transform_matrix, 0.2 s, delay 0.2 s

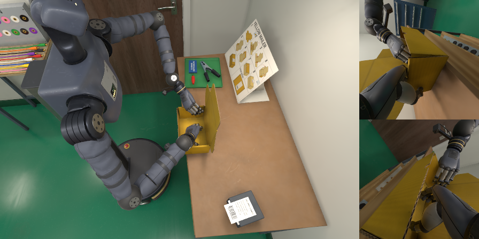R 461 -86 867, 45 0 -90, 4 100 2, 67, tips 14 7 124, 19 87 125, 4 89 125, -13 90 121, -27 92 108. L 489 80 899, 71 -3 -70, 4 100 0, 14, tips 16 -45 120, 21 -74 125, 4 -72 124, -13 -78 122, -28 -89 109. Base. Camera 360 -575 1901, 2 51 -86, 99 -10 -4
right matrix: -0.894 0.045 0.445 0.461 0.050 0.999 -0.001 -0.086 -0.445 0.022 -0.895 0.867; gripper: 0.067; thumb: 0.014 0.007 0.124; index: 0.019 0.087 0.125; middle: 0.004 0.089 0.125; ring: -0.013 0.090 0.121; little: -0.027 0.092 0.108
left matrix: -0.704 0.042 0.709 0.489 0.029 0.999 -0.029 0.080 -0.709 0.000 -0.705 0.899; gripper: 0.014; thumb: 0.016 -0.045 0.120; index: 0.021 -0.074 0.125; middle: 0.004 -0.072 0.124; ring: -0.013 -0.078 0.122; little: -0.028 -0.089 0.109
base: 0.000 0.000 0.000

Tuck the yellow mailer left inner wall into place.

right matrix: -0.898 0.047 0.437 0.462 0.043 0.999 -0.019 -0.089 -0.437 0.002 -0.899 0.859; gripper: 0.068; thumb: 0.015 0.006 0.125; index: 0.021 0.089 0.126; middle: 0.004 0.088 0.125; little: -0.028 0.092 0.108
left matrix: -0.706 0.047 0.706 0.488 0.032 0.999 -0.035 0.076 -0.707 -0.002 -0.707 0.900; gripper: 0.000; thumb: 0.020 -0.075 0.103; index: 0.021 -0.055 0.121; middle: 0.005 -0.061 0.121; ring: -0.013 -0.068 0.120; little: -0.028 -0.087 0.110
